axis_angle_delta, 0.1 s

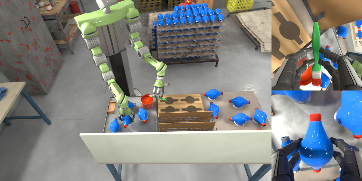R 631 -205 94, 0 0 -100, 62 78 -1, 69, tips 19 -44 146, 18 42 146, -18 41 146, -18 -43 147. L 632 97 181, 41 -42 -81, 31 -77 56, 12, tips 18 12 146, 18 -16 146, -18 -11 145, -18 11 145. Base. Camera 1538 -411 1396, -65 23 -73, 45 88 -12

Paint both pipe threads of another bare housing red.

right position: 0.0 0.0 0.2; rotation: -0.46 -0.59 0.66 0.2; gripper: 5.5; thumb: 0.0 3.5 -0.9; index: 0.5 -5.2 -2.0; middle: 0.5 -5.1 -2.0; ring: 0.5 5.5 -2.1
left position: 0.0 0.0 0.0; gripper: 0.0; thumb: 0.0 -3.2 -2.0; index: -0.1 4.6 -3.2; middle: 0.0 4.4 -3.4; ring: -0.1 -4.2 -3.1
base: 0.0 0.0 0.0
